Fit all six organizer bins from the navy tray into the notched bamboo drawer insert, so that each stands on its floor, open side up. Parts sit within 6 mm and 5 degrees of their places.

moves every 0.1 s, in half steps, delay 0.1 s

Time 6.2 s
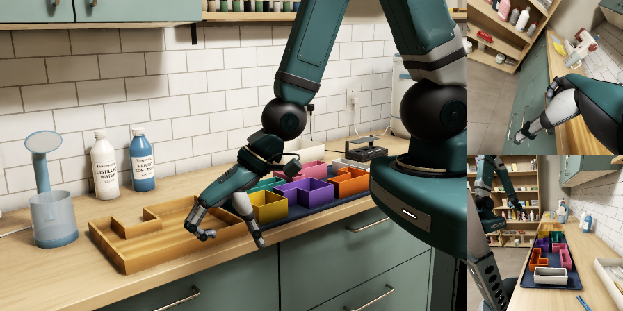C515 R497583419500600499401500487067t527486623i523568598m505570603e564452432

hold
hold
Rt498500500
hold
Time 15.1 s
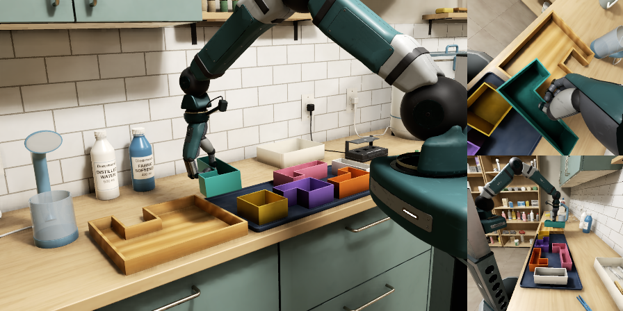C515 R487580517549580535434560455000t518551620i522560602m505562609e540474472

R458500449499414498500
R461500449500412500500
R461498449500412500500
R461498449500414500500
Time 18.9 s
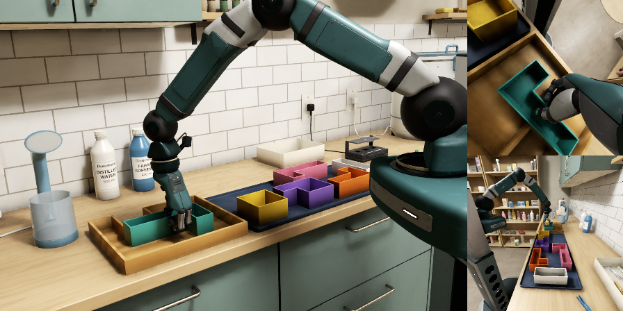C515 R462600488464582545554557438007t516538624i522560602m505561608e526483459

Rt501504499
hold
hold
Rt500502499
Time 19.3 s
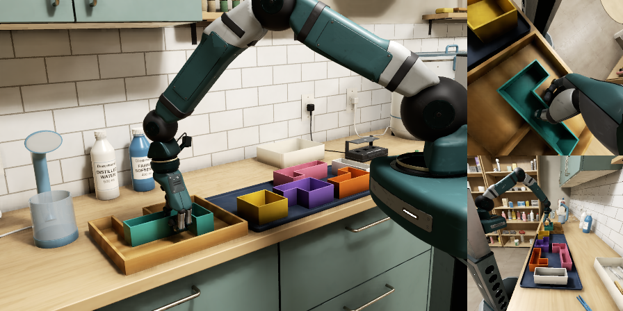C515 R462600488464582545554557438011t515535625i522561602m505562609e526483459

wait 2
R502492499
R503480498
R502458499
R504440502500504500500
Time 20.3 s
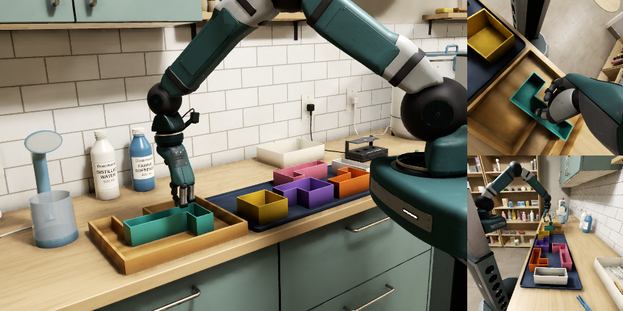C515 R466586492471582550545558432009t515537624i522561602m505562609e533475458

R575498589503592500500
R577500590502592499500
R577500590502592499500
R578500592503592500500
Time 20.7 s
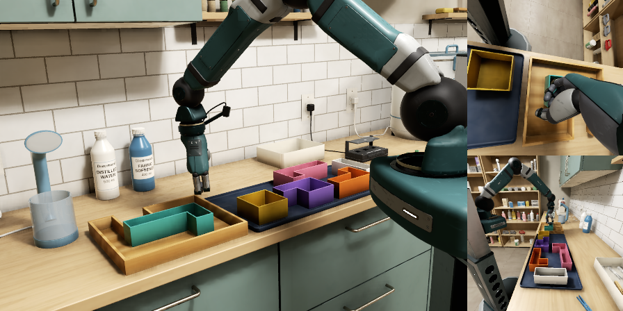C515 R485585512511581558491559420009t515537624i522561602m505562609e539473467

R577500595503592500500
R578500596503592500500
R578502596502592499500
R578500596502592499500
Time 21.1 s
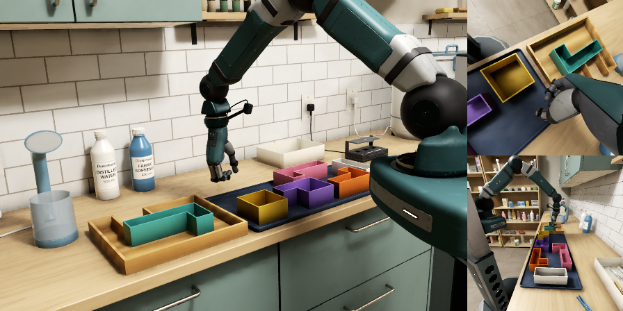C515 R502585531544580541444560444009t515537624i522561602m505562609e545475478

R581500597503592500500
R582500598503592500500
R584500600503592500500
R584498600503592500500
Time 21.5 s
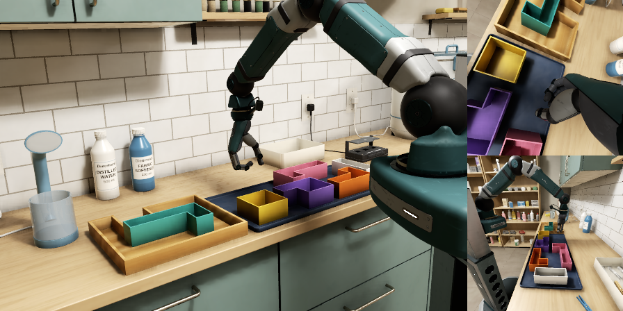C515 R520585550561579505421561491009t515537624i522561602m505562609e552479490

R587500598502590499500
R587502598502590499500
R583508593503586500500
R574514580503576500500
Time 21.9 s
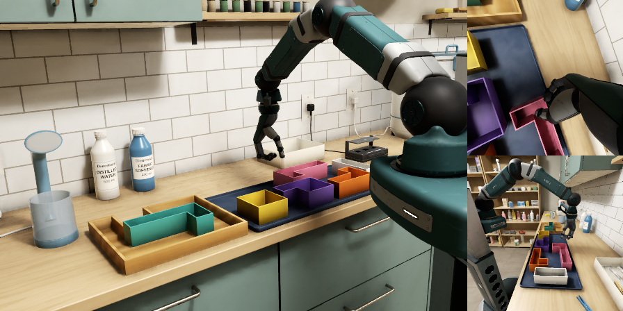C515 R537585569552579468432561541009t515537624i522561602m505562609e562487502

R549520551503550500500
R522520524500522500500
R505514507500506500500
hold
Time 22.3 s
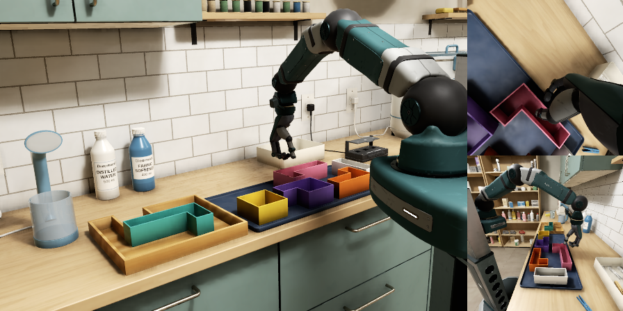C515 R546589578539579453448561560009t515537624i522561602m505562609e568495509

hold
hold
hold
hold
R498516501
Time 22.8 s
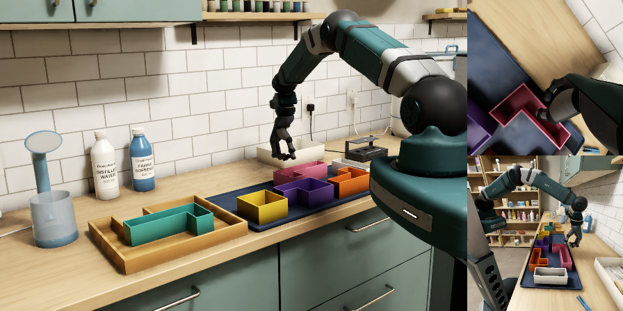C515 R546589578539580454448561560009t515537624i522561602m505562609e568496509

R495532503503500500500
R494542502
R497542500
R502536496
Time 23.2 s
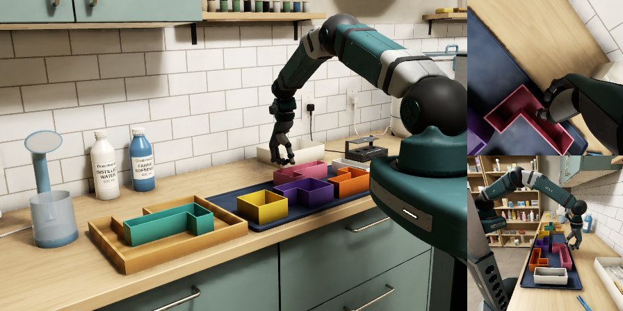C515 R545594579539580455448560561009t515537624i522561602m505562609e567498510

R505526497
R503512498
hold
hold
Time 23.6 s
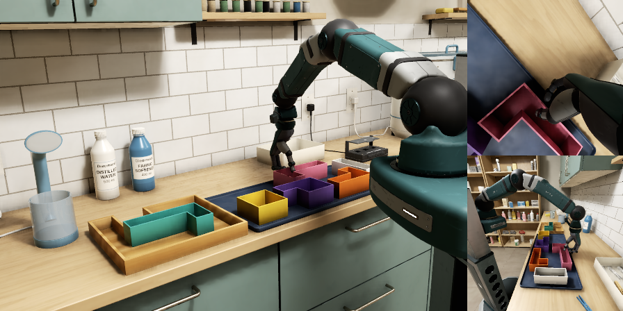C515 R545600578539580455448560561009t515537624i522561602m505562609e567501511

Rt501510497
Rt503517493
Rt503517493
Rt504516492
Rt503516491
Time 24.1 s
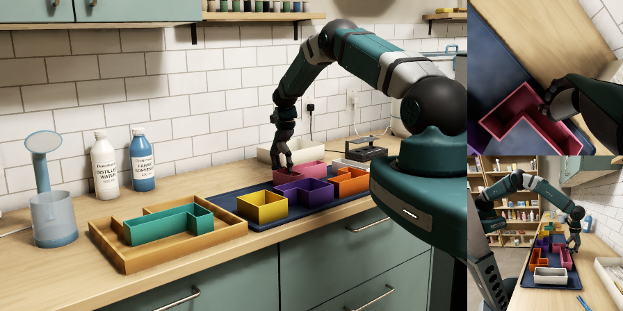C515 R545600578539580455448560561000t517550620i522561602m505562609e567501511

Rt503516490
Rm500499500
Rt503514491m500498500
Ri500498500
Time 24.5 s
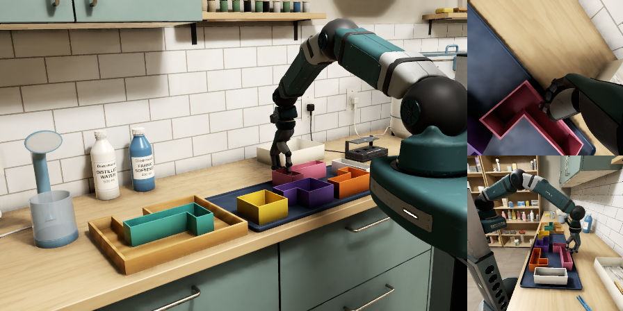C515 R545600578539580455448560561000t518552618i522562602m505564608e567500511

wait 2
R500492500
R500480500
R500456500
R499436498
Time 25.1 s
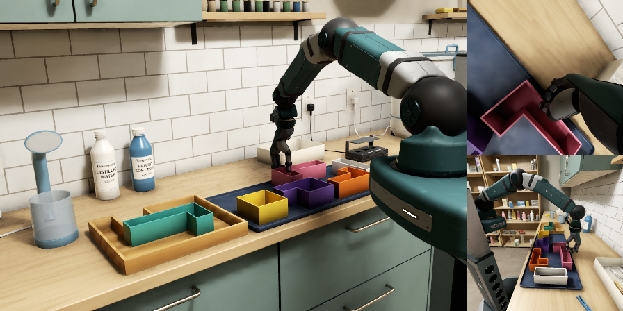C515 R545598578539580455448560561000t519552618i523562602m505564608e567500511

R496422498500502500500
R489422491500508500500
R469438470499522498500
R450458447497538500500
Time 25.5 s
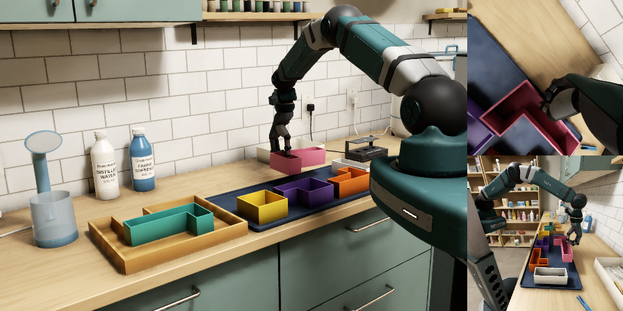C515 R544584577538581454449559563000t519552618i523562602m505564608e568492507

R434480432500550500500
R428492423500554500500
R427498422500554500500
R429500421499554498500
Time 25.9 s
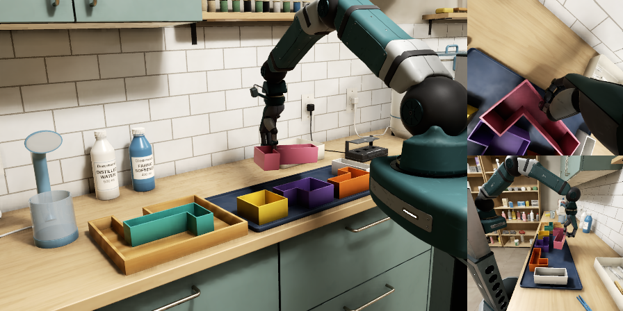C515 R531579564521580444471560575000t519552618i523562602m505564608e564482499

R430500419499556498500
R429498418500556500500
R432498418500556500500
R432498416500556500500
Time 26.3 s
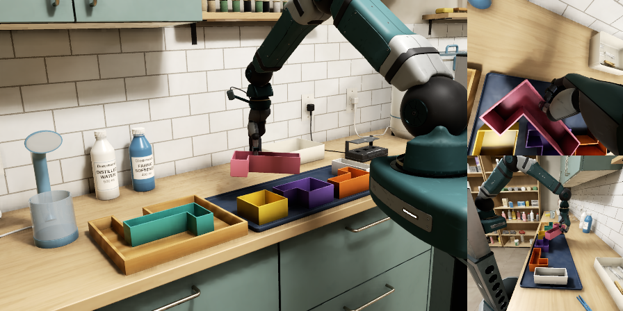C515 R516579547498580440502560580000t519552618i523562602m505564608e559475490

R431500414499556498500
R431500414499554498500
R433500413500554500500
R435500412500554500500
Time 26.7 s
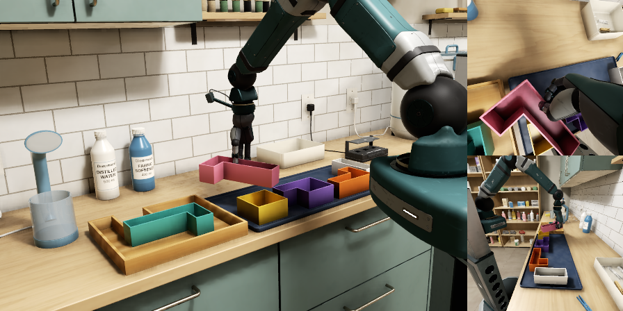C515 R501579530475580445533560573000t519552618i523562602m505564608e555469480

R438506414500552500500
R443514423500548500500
R461520449499532498500
R481520477499516498500
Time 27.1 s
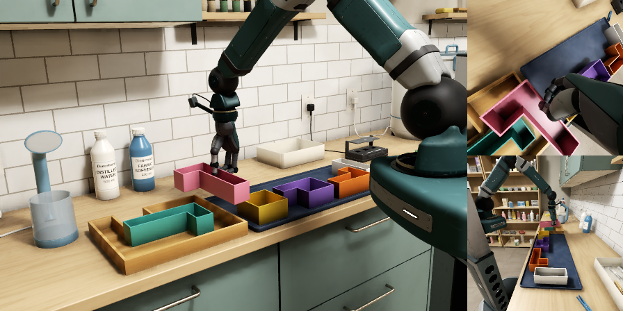C515 R487580512457580458557560556000t519552618i523562602m505564608e550467471

R497512495
R502504499
hold
R500500500
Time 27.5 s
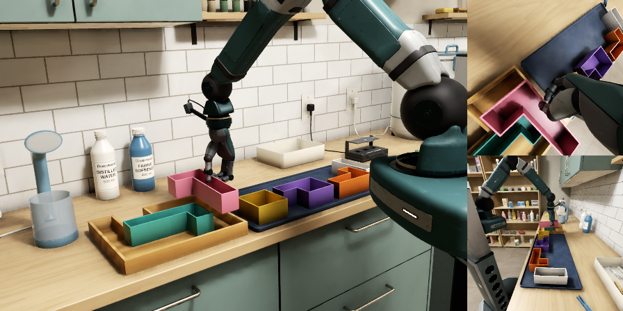C515 R485583509455580461561560552000t519552618i523562602m505564608e547468470

hold
R500502503498496497500
R501506504495494493500
R501510504495496493500
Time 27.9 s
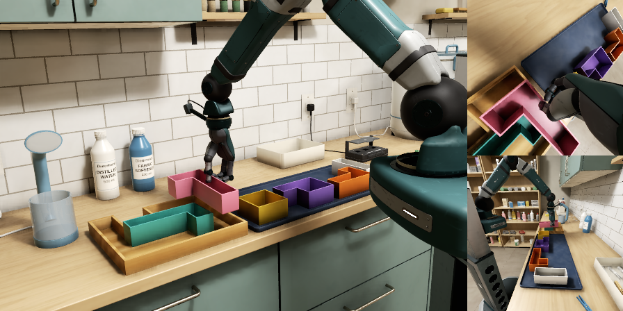C515 R485583509456580460561560552000t519552618i523562602m505564608e547468471

R500512503497498495500
R500516500499498498500
R500522500
R499524498
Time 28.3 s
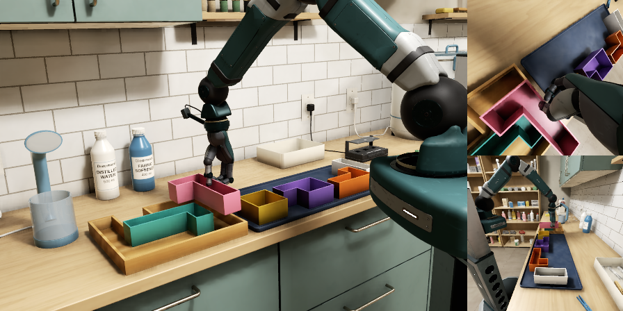C515 R485586510459580456562559552000t519552618i523562602m505564608e545471473

R498526497
R499528496
R502528499
R503530500
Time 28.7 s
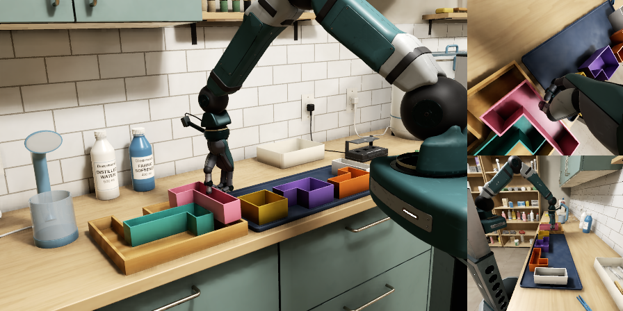C515 R484592509459580456561559552000t519552618i523562602m505564608e543473474

R506530501
R504526499
R503522500
R500512500
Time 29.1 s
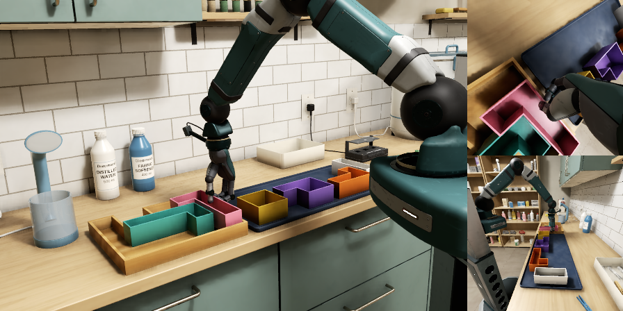C515 R485598509459580456561559552000t519552618i523562602m505564608e541476476

hold
hold
Rt498493502i500499500m500499500
Rt497490503
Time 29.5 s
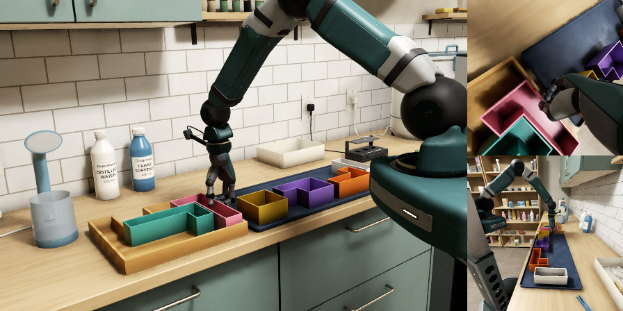C515 R485600509459580456561559552000t519552618i523562602m505564608e540477476

Rt497490503
R500500500t498492502i500501500m500501500
Rt499496502i500501500m500501500
hold
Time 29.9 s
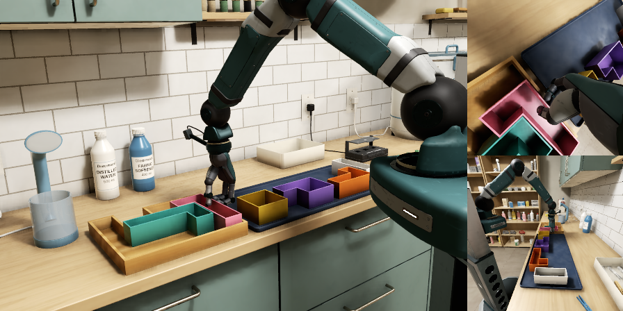C515 R485599509459580456561559552006t516541621i523562602m505563608e540477476

Rt500498502
Rt500498502
Rt499498502
Rt499498501
hold
Rt500499500
hold
R501490502
R504476502
R504454502
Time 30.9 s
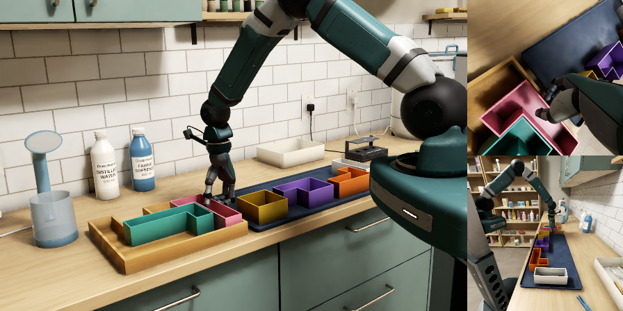C515 R485599509459580456561559552011t515537624i523562602m505564608e541477476

R511438505500504500500
R542438514500518500500
R580452526502534499500
R610472537503548500500
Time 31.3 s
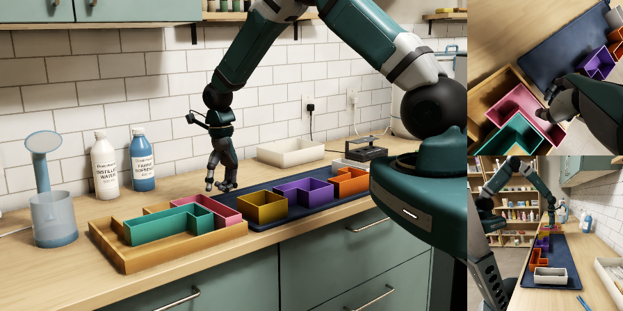C515 R489588511457580459564559549011t515537624i523562602m505564608e547470473

R623490542503554500500
R629500543502556499500
R629502543502556499500
R628502542502558499500
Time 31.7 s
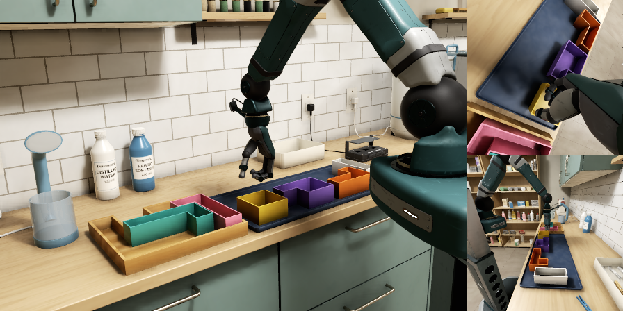C515 R512585520445581478577559524011t515537624i523562602m505564608e560462473

R626502543502558499500
R626502543503556500500
R626502543503556500500
R626500543502558499500
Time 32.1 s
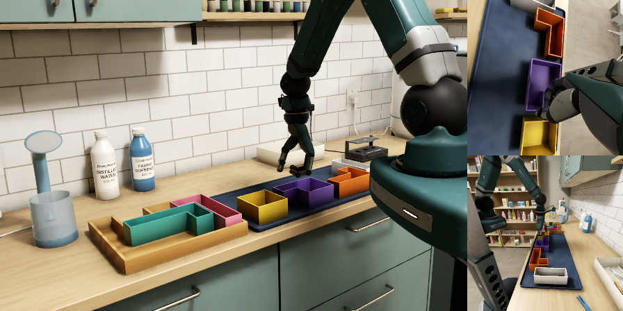C515 R539585530441581503580559493011t515537624i523562602m505564608e572459475

R625500544500558500500
R625502544502558499500
R622504543503556500500
R616508542503554500500
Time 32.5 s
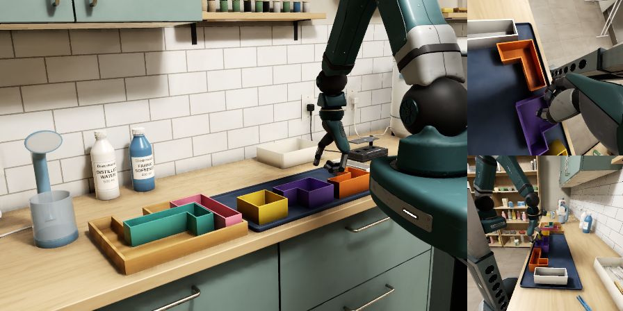C515 R565585540447580527571559462011t515537624i523562602m505564608e583458477

R604514539503550500500
R571520528502534499500
R535522514500516500500
R511514505500506500500
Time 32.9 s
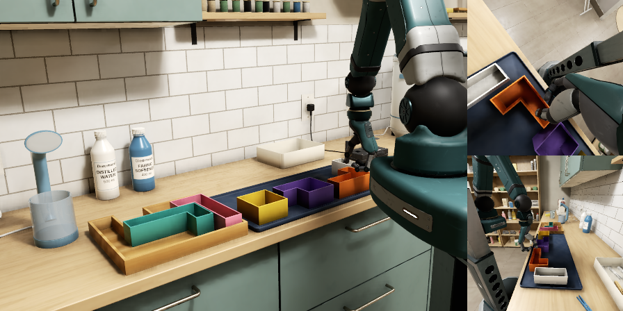C515 R586587548459580544555560442011t515537624i523562602m505564608e591460482

hold
hold
R504518492
R506534488
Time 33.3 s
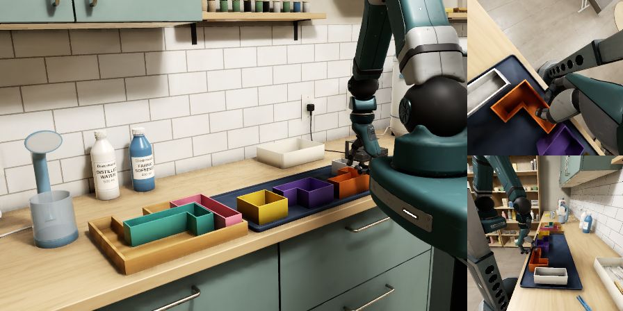C515 R588589548460580545553560440011t515537624i523562602m505564608e591461484

R506544491
R502542499
R498536501
R497524502
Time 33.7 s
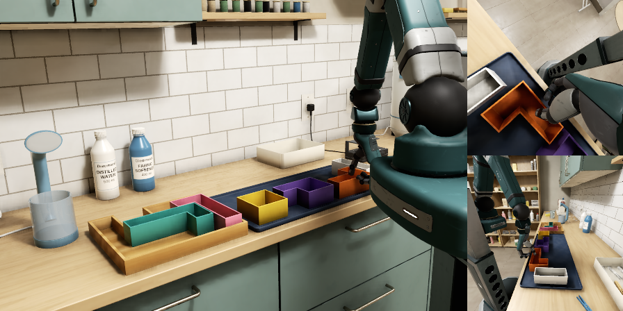C515 R589597547460580545553560440011t515537624i523562602m505564608e592465488

R497512502
hold
hold
hold
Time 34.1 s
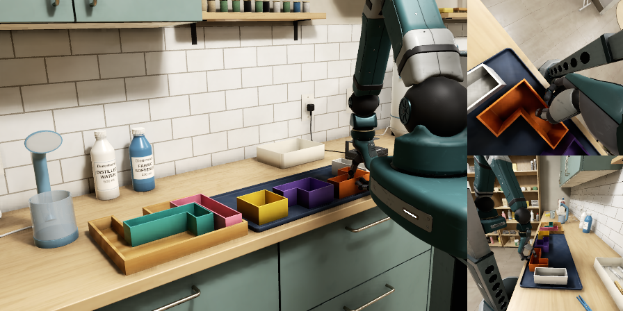C515 R588600547460580545553560440011t515537624i523562602m505564608e591467491

Rt503516494
hold
Rt503516494
Rt503515492
Rt503514491
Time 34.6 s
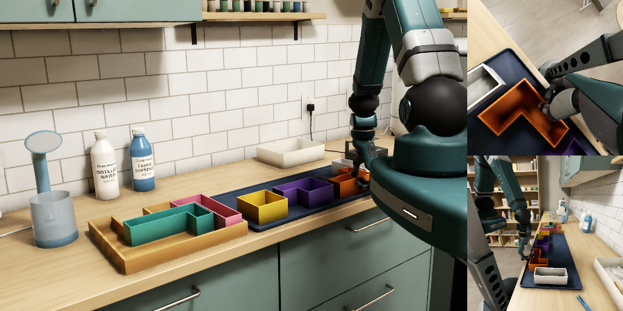C515 R588600547460580545553560440000t518551619i523562602m505564608e591467491

Rt502514491
Rt502514491
Rt502514491
hold
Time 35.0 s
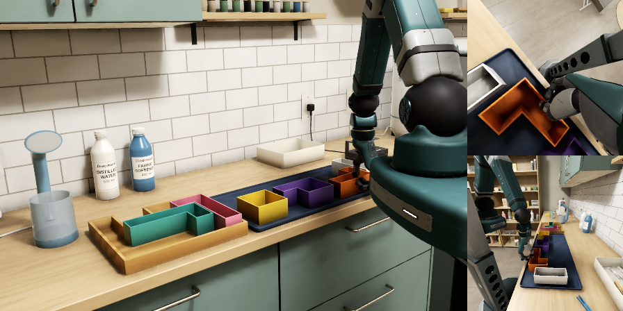C515 R588600547460580545553560440000t518554618i523563601m505565608e591467491

Rm500498500
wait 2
R500490500
R500478500
R500454500
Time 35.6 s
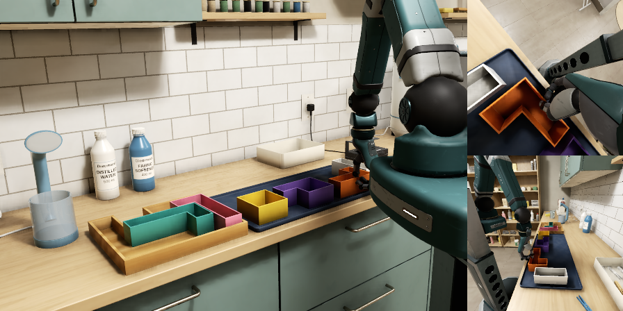C515 R588599547460580545553560440000t519554618i523564601m505566608e591466490

R500434500
R493422497500496500500
R484422494500486500500
R453442489500460500500
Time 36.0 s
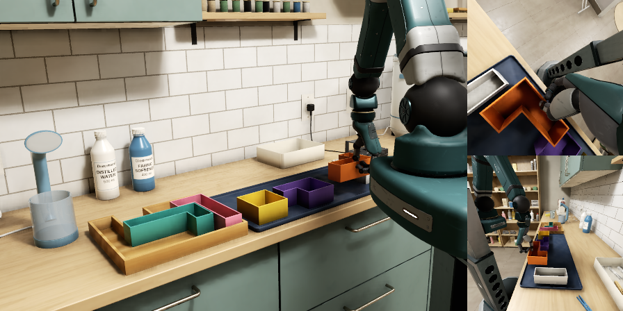C515 R588588547459580544554560441000t519554618i523564601m505566608e591460482

R424466483500434500500
R403486481500418500500
R396496481500414500500
R392500483500414500500
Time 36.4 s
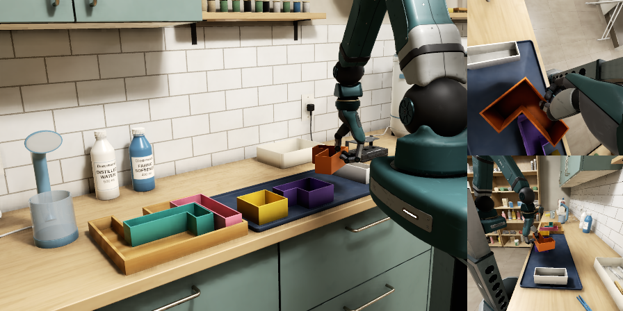C515 R570579543443580520575560473000t519554618i523564601m505566608e587456475

R392500486500414500500
R387498490501412502500
R381500489501412502500
R377500489501412502500
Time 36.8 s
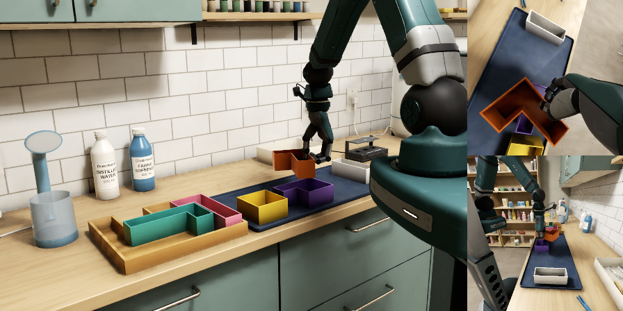C515 R547579538442580483577560522000t519554618i523564601m505566608e579458476

R374500489501414502500
R373500490500414500500
R367500489501414502500
R363500487501412502500
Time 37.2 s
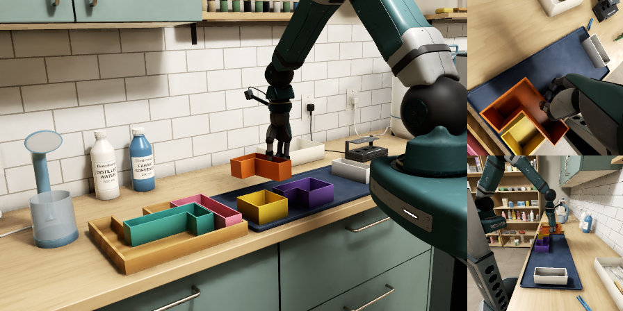C515 R522579534463580452550560562000t519554618i523564601m505566608e567463479

R359500485501414502500
R358500483501414502500
R356500480501414502500
R353500477501414502500
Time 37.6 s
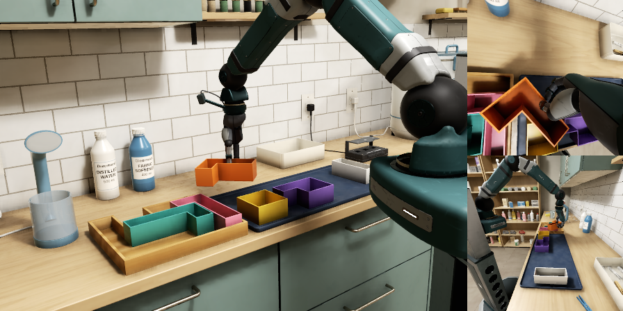C515 R495579530497580440504560580000t519554618i523564601m505566608e552472482

R353502472500414500500
R360510469500418500500
R376518471501428502500
R417522480501452502500
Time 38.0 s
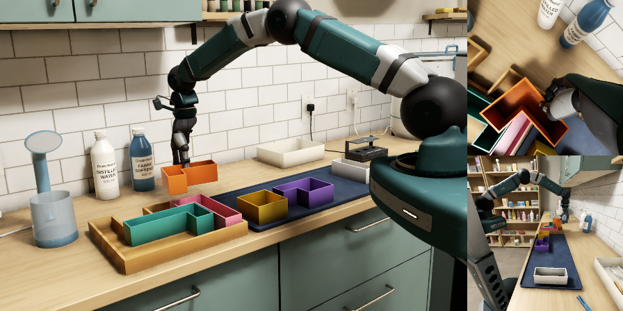C515 R467580525532579449458561567000t519554618i523564601m505566608e534490482

R461522491501478502500
R489514498
hold
hold
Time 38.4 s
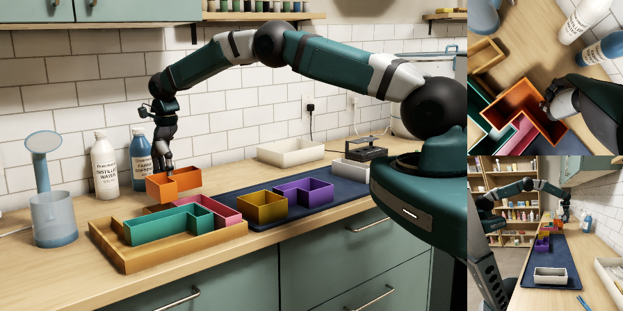C515 R459583523539580455447560560000t519554618i523564601m505566608e527501482

hold
R494504499499498498500
R488508496498496497500
R488512496
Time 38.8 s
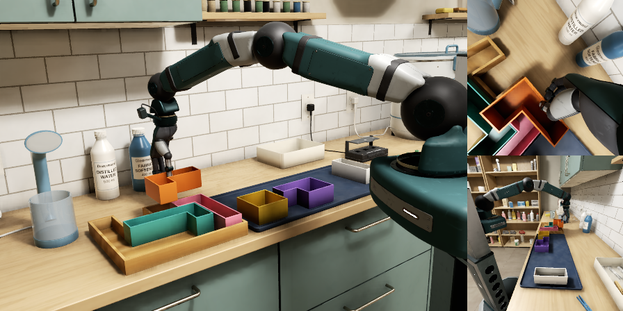C515 R459584523540580455447561560000t519554618i523564601m505566608e527502482

R493514497499498498500
R499518498
R502524499
R506526498
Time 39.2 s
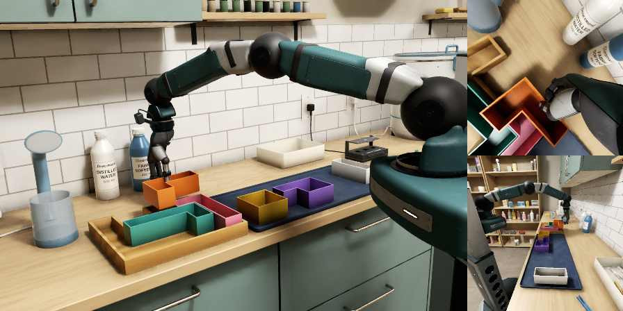C515 R457587522542579455447562558000t519554618i523564601m505566608e525507482

R510526497
R506526498
R502528499
R498532501
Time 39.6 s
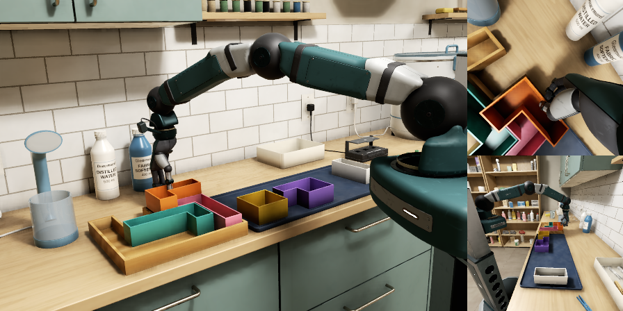C515 R459593522542579455447562558000t519554618i523564601m505566608e525508483

R498530501
R498526501
R500520500
R500512500
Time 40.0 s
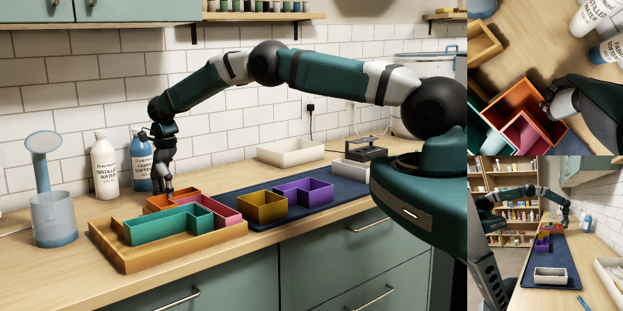C515 R458599522542579455447562558000t519554618i523564601m505566608e524511483

hold
R500500500
hold
Rt498490504i500499500m500499500
Rt498487505
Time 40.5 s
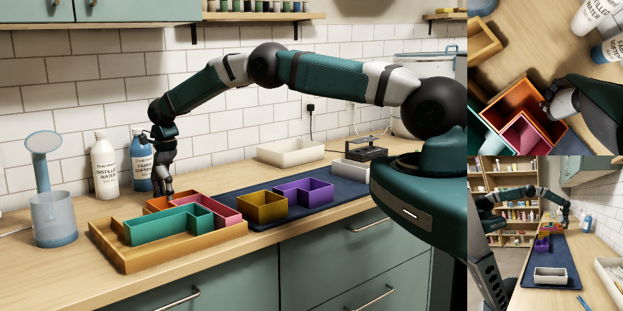C515 R458600522542579455447561558000t519554618i523564601m505566608e524512483

Rt498485506i500501500
Rt498489503i500501500m500501500
Rt500498500
Rt500503499
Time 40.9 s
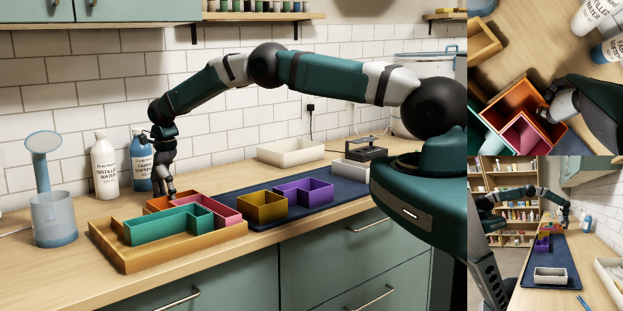C515 R458600522542579455447561558010t516540623i523564601m505565608e524512483

hold
Rt500503499
hold
hold
R498490501
